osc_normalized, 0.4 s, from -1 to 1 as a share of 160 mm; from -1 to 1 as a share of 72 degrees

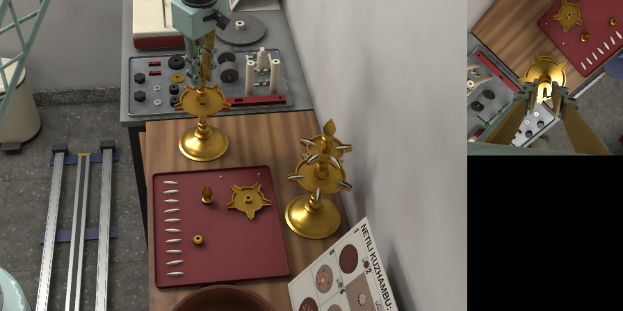R 664 -529 267, 0 0 -100, -63 78 0, 29. Camera -563 -461 1283, 67 -9 -74, -11 -99 2

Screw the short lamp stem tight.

[0.003, 0.002, -0.004, 0.003, -0.003, -0.485, 0.74]
